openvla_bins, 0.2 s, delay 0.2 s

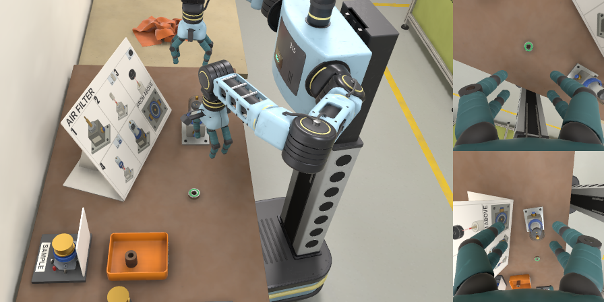R -109 -286 1460, -8 70 71, 99 10 1, 73, tips 18 -45 131, 19 45 130, -19 44 131, -19 -45 131. L -42 -25 1280, -8 69 72, -50 -65 57, 65, tips 19 41 131, 19 -40 131, -19 -40 131, -19 40 131. Base. Camera 1109, 8 -69 -72

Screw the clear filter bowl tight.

128 128 128 128 128 128 171 128 128 128 128 128 128 128 128 128 128 128 128 128 128 128 128 128 128 149 128 128 128 128 128 128 128 128 128 128 128 128 128 128 128
